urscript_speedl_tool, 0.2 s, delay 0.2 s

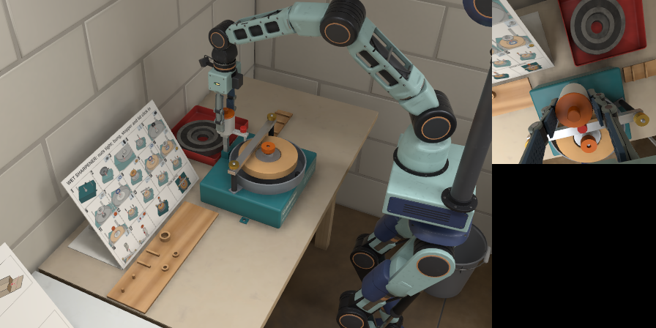R -56 1027 1428, -1 100 0, 44 0 90, 55. Base. Camera 2032, 0 64 76, 100 -1 0

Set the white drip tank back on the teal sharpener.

speedl(in_tool([0.001, 0.000, 0.003, 0.00, 0.00, 0.00]), a=5)
rq_move(171)
set_base([0.000, 0.000, 0.00])
